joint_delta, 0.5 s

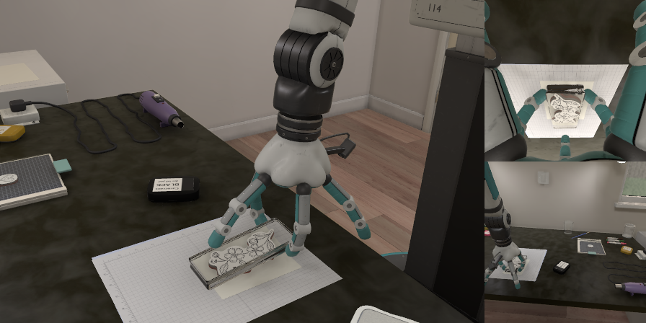R joints -6 51 105 -1 17 -27, 585 53 31, 11 1 -99, 83 55 10, 158, tips 0 -118 127, 109 -36 131, 22 29 149, -67 92 131, -34 -12 148. Torso joints 716. Camera 958 495 428, -50 -74 -44, -83 56 0

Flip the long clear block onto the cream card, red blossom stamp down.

R500514496499490501500t500500500i502499498m496496499r499502498l505503499
